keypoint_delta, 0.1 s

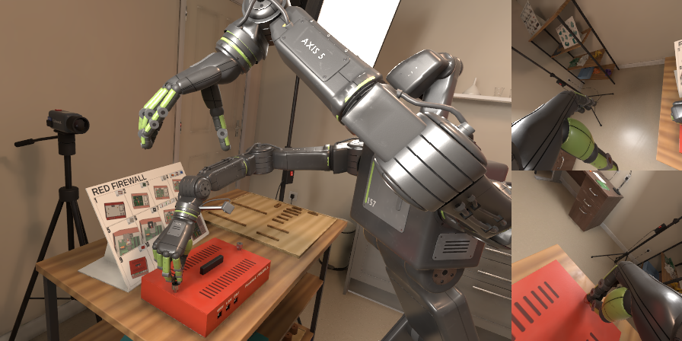R -143 460 672, 0 100 0, -28 1 -96, 0, tips 13 41 123, 23 47 125, 6 51 125, -10 41 60, -21 40 54. L -96 90 486, 0 100 0, 97 0 23, 96, tips 15 12 123, 21 -106 124, 4 -106 125, -13 -107 122, -28 -104 102. Base. Camera 568, 3 25 97, 99 -11 0

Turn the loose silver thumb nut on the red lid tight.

R499500500493501501505501499t499502499i500502500m500499499r500500499l500500500 L500500500500500501500500501 B500500500
